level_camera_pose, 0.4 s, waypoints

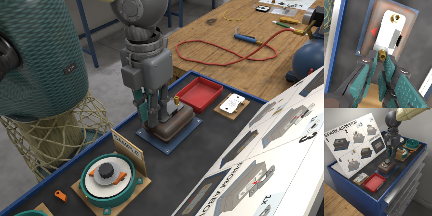R -39 348 374, 1 100 0, 77 -1 -63, 14. Camera 438, -4 67 74, 100 5 0
R490587343501600500577499437014

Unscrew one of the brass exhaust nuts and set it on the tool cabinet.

R489587344501600500555499417000
